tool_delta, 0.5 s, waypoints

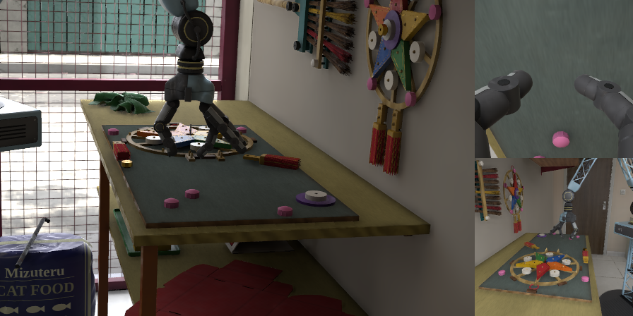R -92 435 1779, 0 100 1, 100 0 1, 43, tips 0 -35 176, 30 125 157, 0 32 178, -30 125 157. Base. Camera 517, 1 25 97, 100 -5 0

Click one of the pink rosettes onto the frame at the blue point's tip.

R304485502500500510499t500500500i500499500m500500500r500500500 B500500500
